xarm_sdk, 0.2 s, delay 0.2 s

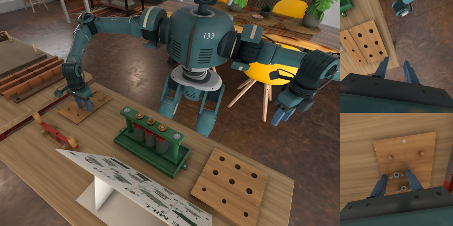R 391 -428 828, 1 -1 -100, -7 -100 1, 52. L 308 385 1030, 1 0 -100, -77 64 -1, 41. Base. Camera 846 181 1475, -66 -24 -72, -38 92 5
right.set_servo_cartesian([390.8, -427.5, 828.1, 179.3, -0.6, -3.9])
right.set_gripper_position(400)
left.set_servo_cartesian([308.0, 385.2, 1030.2, -179.6, 0.6, -129.6])
left.set_gripper_position(316)
base.move(0.0, 0.0, 0.0)

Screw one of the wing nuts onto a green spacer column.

right.set_servo_cartesian([390.6, -427.5, 827.8, 178.8, -0.8, -3.9])
right.set_gripper_position(91)
base.move(-0.1, -0.2, 0.0)
